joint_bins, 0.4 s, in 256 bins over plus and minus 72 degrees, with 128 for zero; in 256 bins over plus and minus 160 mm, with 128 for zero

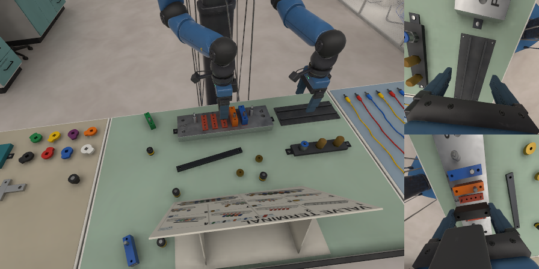R joints -20 -3 101 0 -98 -65, 398 -101 110, 0 -1 -100, 100 -9 0, 76. L joints 0 -3 97 0 -94 85, 420 217 87, 0 0 -100, -100 9 0, 88. Torso joints 845. Base. Camera 913 -233 659, -60 5 -80, 19 98 -7

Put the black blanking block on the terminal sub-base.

126 129 121 128 134 129 173 128 128 128 128 128 128 240 128 128 128 128
